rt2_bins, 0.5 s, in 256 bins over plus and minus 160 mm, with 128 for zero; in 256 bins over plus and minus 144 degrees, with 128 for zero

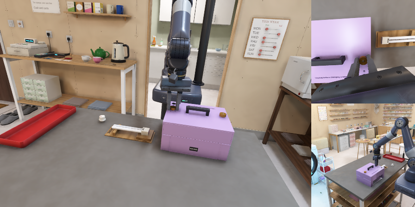R 450 43 1008, 0 0 -100, 24 -97 0, 24. Base. Camera 1094 84 1290, -91 -16 -39, -20 98 6

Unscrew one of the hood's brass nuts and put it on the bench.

0 128 128 128 128 128 185 235 128 128 128
